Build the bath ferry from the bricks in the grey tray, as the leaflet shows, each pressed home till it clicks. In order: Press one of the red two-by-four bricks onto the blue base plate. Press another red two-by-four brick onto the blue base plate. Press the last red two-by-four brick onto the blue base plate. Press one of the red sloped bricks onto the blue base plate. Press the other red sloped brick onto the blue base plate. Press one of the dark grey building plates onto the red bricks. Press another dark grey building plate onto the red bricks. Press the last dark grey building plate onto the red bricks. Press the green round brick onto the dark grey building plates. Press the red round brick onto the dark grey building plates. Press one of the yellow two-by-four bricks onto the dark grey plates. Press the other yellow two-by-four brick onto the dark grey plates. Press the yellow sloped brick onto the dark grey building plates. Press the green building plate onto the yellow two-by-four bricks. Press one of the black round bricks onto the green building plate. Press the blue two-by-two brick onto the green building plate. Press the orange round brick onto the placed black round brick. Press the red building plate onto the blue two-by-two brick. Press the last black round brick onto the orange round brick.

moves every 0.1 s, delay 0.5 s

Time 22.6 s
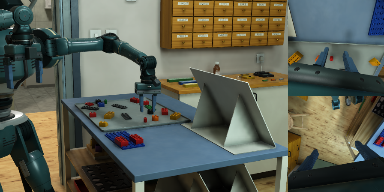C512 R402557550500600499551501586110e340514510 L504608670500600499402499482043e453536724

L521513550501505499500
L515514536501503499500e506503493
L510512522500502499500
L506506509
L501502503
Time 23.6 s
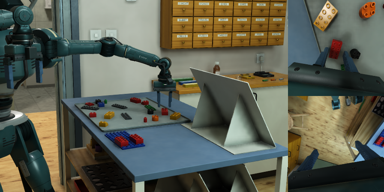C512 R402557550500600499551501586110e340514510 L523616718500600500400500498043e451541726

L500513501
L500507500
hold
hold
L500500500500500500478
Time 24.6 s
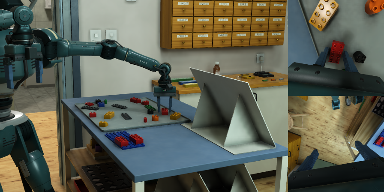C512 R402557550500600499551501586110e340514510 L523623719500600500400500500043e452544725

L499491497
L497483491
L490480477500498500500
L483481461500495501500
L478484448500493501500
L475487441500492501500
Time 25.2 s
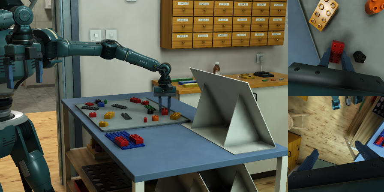C512 R402557550500600499551501586110e340514510 L523622719500600500400500500030e452543725

L474490439500492500500
L475493439500491500500e508494488
L474495438500490501500e512493482
L473496436500490501500e514495478
L473498437500490501500e515498474
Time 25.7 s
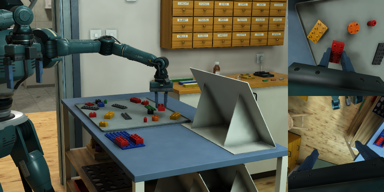C512 R402557550500600499551501586110e340514510 L514612696500600500400500491030e449538729

L474500438499491500500e516497469
L473502437499491500500e516498465
L474503438500491500500e516498458
L475508441500492501500
L477512446499493500500
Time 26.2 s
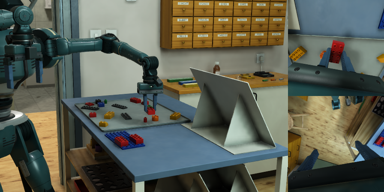C512 R402557550500600499551501586110e340514510 L501609665500600501403500475030e456536719

L483513460499495500500
L490510476
L495506488
hold
hold
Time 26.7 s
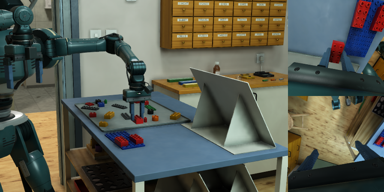C512 R402557550500600499551501586110e340514510 L487612632500600501408500460030e464536697

hold
hold
L498501501
L497503501
L498506501
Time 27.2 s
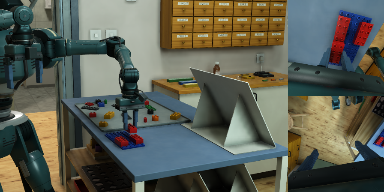C512 R402557550500600499551501586110e340514510 L483616623500600500410500457030e465538691

L500509501
L500510500
L500509499
L501507499
L501505499
hold
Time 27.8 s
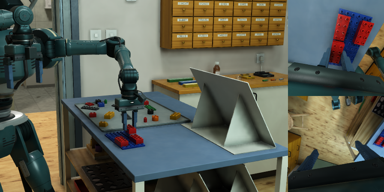C512 R402557550500600499551501586110e340514510 L483617623500600500410500457030e465539691

hold
hold
L500506500
L500512500
L500516501
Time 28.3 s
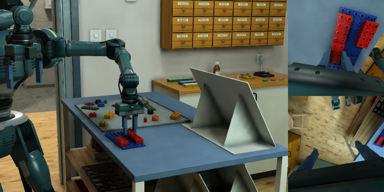C512 R402557550500600499551501586110e340514510 L483621623500600500410500457030e465541690

L500519501
L500517501
hold
hold
L500508501
L500501501500499501510
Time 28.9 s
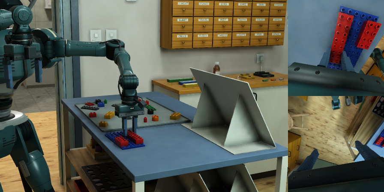C512 R401557550500600499551501586110e340514510 L483622622501600500410500457030e465541690

L500500500500500501507
L499498500500500500500
L499498500
hold
hold
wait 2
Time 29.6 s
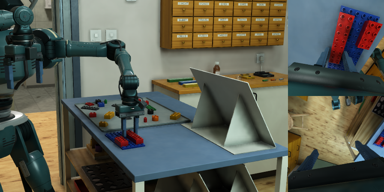C512 R402557550500600499551501586110e340515510 L483623623500600500410500457040e465541690

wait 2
L500490501
L500481504500500500506
L500480515e497486517
L501484530500499500500
L502486545500498500500
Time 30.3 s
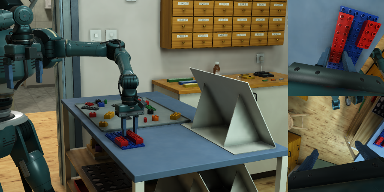C512 R402557550500600499551501586110e340514510 L483622623500600500410500457037e465541690

L502488557501498500500
L501491561501498500500
L501494563500497501500
L502496564500497501500
L502496564501497500500
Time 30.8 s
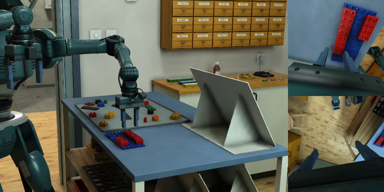C512 R402557550500600499551501586110e340515511 L483613632500600500410500456043e462536704

L502497564501497500500
L501498563501497500500
L501498564500497500500
L501499564500497500500
L501500563501497500500
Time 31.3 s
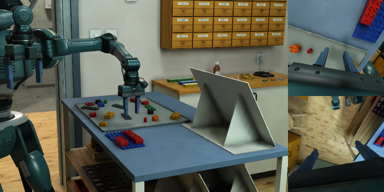C512 R402557550500600499551501586110e340515511 L483609666500600500413500452043e447537732

L501500563501497500500
L501500564501497501500
L501500562500497500500e473507511
L501501562500497500500e476508509
L500501562500497500500e483506506
